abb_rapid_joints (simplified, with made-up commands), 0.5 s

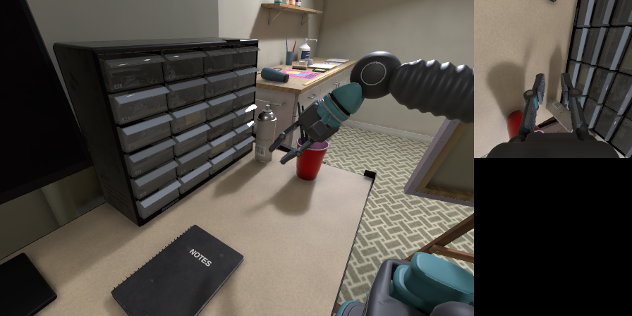R joints 93 -14 99 13 58 -107, 85 -454 180, 17 -61 -77, 13 -76 63, 26. Torso joints 155. Camera 537 -273 432, -72 -49 -49, -57 82 2
MoveAbsJ [92.6,-14.3,98.8,13.4,58.4,-106.8], v10, fine, tool0;
g_MoveTo 26.4;
Set_torso [155.0];

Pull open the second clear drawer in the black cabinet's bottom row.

MoveAbsJ [86.7,-13.5,114.5,21.9,20.2,-111.3], v200, fine, tool0;
